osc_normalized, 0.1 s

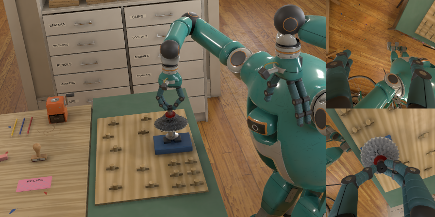R 337 -328 195, 5 -3 -100, 76 -65 6, 13, tips 0 -15 144, 12 16 146, -12 14 146. L 302 319 470, 0 0 -100, 0 -100 0, 126, tips 0 75 145, 12 -74 147, -12 -74 147. Base. Camera 1024 1226 1092, -34 -81 -47, -90 42 -7

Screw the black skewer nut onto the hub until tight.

[0.001, 0.003, 0.005, -0.007, 0.004, -0.363, 1.00, 0.000, 0.000, 0.000, 0.000, 0.000, 0.000, 0.000, 0.000, 0.000, 0.000, 0.000, 0.000, 0.000, 0.000, 0.000, -1.00, 0.000, 0.000, 0.000, 0.000, 0.000, 0.000, 0.000, 0.000, 0.000, 0.000, 0.000, 0.000]
